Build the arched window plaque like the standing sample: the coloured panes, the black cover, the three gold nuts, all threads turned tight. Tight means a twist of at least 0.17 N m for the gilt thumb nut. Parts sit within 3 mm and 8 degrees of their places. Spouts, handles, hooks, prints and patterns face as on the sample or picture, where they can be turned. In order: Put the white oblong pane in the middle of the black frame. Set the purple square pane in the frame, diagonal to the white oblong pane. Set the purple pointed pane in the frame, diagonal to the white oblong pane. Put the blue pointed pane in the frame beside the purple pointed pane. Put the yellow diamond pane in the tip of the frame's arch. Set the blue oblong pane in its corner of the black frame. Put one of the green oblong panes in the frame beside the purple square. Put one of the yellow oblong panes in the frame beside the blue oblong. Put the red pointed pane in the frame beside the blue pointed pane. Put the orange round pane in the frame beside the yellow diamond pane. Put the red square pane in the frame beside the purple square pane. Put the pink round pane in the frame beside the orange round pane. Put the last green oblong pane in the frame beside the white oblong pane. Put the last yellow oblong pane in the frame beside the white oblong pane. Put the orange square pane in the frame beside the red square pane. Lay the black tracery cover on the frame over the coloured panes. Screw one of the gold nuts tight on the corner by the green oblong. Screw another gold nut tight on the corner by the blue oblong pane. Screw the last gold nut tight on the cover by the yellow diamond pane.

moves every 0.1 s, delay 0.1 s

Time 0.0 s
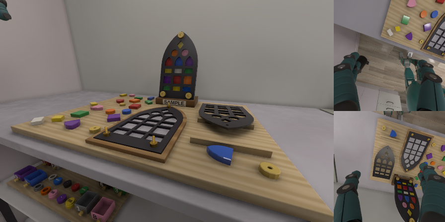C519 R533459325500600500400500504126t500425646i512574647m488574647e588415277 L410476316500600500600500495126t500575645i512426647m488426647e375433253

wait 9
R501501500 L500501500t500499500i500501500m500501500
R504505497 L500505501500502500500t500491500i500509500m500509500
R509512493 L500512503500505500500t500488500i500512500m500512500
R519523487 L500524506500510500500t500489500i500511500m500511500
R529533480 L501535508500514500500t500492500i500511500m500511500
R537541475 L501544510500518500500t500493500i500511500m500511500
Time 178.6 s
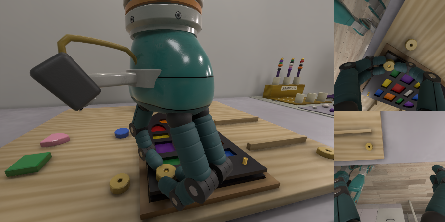C519 R589512289499600501597500523126t500406633i512593634m488593634e638444232 L500530281500600500440500580015t500518629i512486631m488485630e443427296

L500500500501523500500
L500500500501514500500
L500500500500505500500t500486492m500513494
Lm500512494
hold
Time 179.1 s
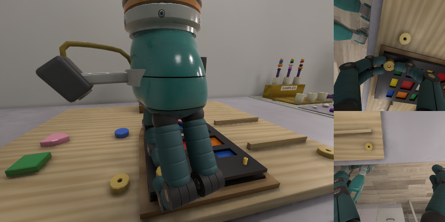C519 R589512289499600501597500523126t500406633i512593634m488593634e637444232 L500530281501600501459500591015t500518629i512486631m488485631e442428297

L500500500500503500500
L500500500500522500500
L500500500501542500500e498504502
L500500500501550500500
L500500500501549500500
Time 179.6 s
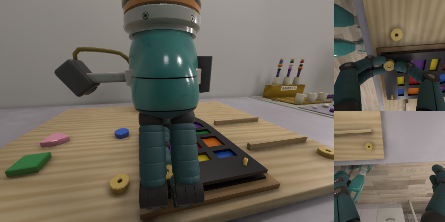C519 R589512289499600501597500523126t500406633i512593634m488593634e637444232 L500530281501600501518499598015t500518629i512486631m488485631e441430298

L500500500500531500500
L500500500500511500500
hold
Li500512493m500513493
L500500500500504500500t500483490i500514492m500515492e503497498
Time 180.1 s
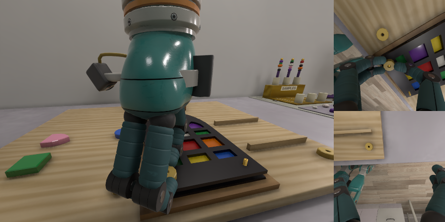C519 R589512289499600501597500523126t500406633i512593634m488593634e637444232 L500530281501600500536499593015t500518629i512486631m488485631e440432298

L500500500501522500500t500482489i500515491m500516491
L500500500501541500500t500482488i500516490
L500500500501550500500
L500500500501549500500e498505502
L500500500500531500500
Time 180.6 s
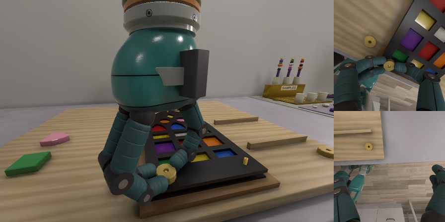C519 R589512289499600501597500523126t500406633i512593634m488593634e638444232 L500530281501600501587499550015t500518629i512486631m488485631e439433299

L500500500500512500500
hold
hold
L500500499501522500500
L500500499501544500500e500503501
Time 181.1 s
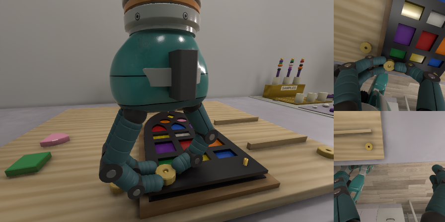C519 R589512289499600501597500523126t500406633i512593634m488593634e637444232 L500530281501600501596499529015t500518629i512486631m488485631e439434299

L500500499500552500500
L500500500501549500500
L501500501501531500500
L501500502500512500500t500482489i500519489m500512492
hold
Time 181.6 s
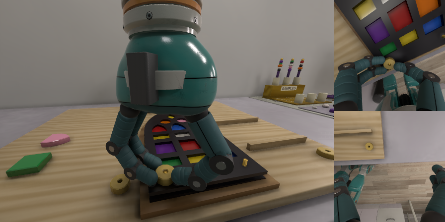C519 R589512289499600501597500523126t500406633i512593634m488593634e637444232 L500530281500600500593500465014t500517629i512484631m488488630e438436300

hold
L501499502t500486492i500515492m500509494
L501498502t500495498i500506498m500503498
Lt500501500i500499500m500499500
Lt500502500i500498500m500498500
L501499502501499499500t500504500i500496500m500496500
L501500502500495500500t500504500i500496500m500496500e501496499
